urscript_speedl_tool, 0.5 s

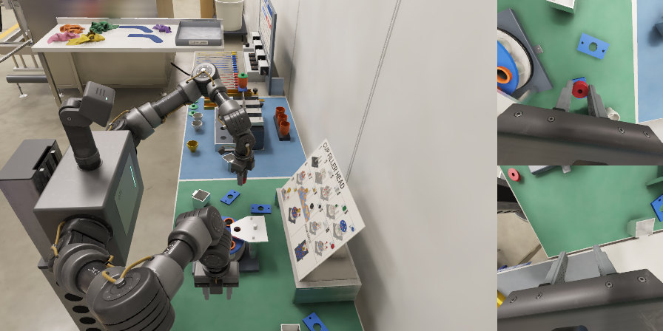R -58 852 476, 0 100 0, 100 0 3, 48. L 2 912 1009, 0 100 0, 44 0 90, 27. Base. Camera 1869, 2 64 77, 100 -3 0

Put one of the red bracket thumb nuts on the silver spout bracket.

speedl(in_tool([0.000, 0.000, 0.000, 0.00, 0.00, 0.00]), a=5) # right
rq_move(143) # right
speedl(in_tool([-0.152, -0.206, -0.017, -0.01, 0.01, -0.57]), a=5) # left
rq_move(255) # left
set_base([0.000, 0.000, 0.000])
